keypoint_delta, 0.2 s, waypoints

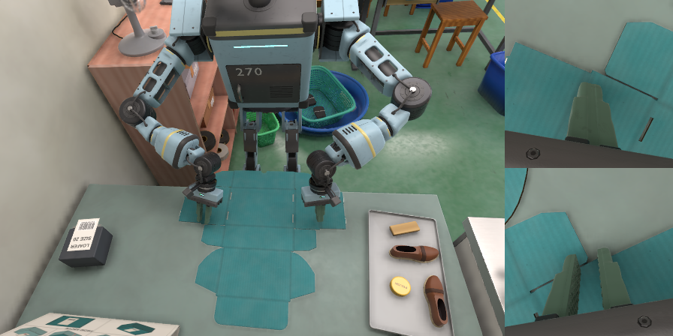R -256 908 486, -21 84 -50, -93 -1 36, 19. L 142 896 466, 2 94 -33, -99 -2 -12, 0. Base. Camera 1280, -7 79 61, 100 9 0

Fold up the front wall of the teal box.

R506483496523514524512514519 L501483540476500506485502500 B500500500
